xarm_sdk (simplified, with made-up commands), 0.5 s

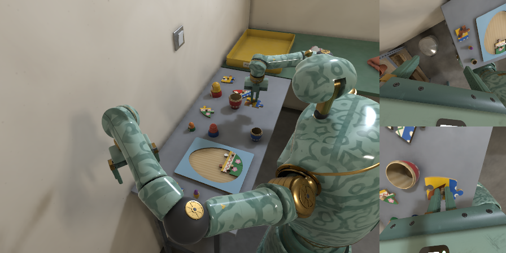R 481 -356 101, 1 0 -100, -92 -39 -1, 12. L 520 397 310, 1 -1 -100, -48 -88 0, 110. Base. Camera 69 669 939, 47 -56 -68, -81 -59 -8
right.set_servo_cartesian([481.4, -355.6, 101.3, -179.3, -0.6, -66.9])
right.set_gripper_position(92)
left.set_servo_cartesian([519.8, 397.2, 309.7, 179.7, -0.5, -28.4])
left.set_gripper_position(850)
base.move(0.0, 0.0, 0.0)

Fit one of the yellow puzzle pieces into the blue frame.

right.set_servo_cartesian([476.5, -232.8, 153.7, -180.0, -0.7, -20.4])
right.set_gripper_position(0)
left.set_servo_cartesian([520.2, 397.8, 309.2, 179.7, -0.5, -28.4])
base.move(0.1, -0.1, 0.0)
